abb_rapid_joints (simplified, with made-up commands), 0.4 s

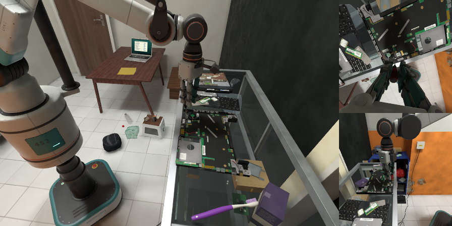R joints -47 43 114 0 90 -143, 533 540 1105, 0 -1 -100, 18 -98 1, 20. Torso joints 206. Camera 910 151 1462, -62 48 -63, 61 79 0
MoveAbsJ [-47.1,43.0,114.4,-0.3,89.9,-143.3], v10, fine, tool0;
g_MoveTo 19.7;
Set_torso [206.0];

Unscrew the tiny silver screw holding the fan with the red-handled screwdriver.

MoveAbsJ [-47.2,42.5,113.4,-0.3,90.1,-137.4], v30, fine, tool0;
g_MoveTo 0.2;
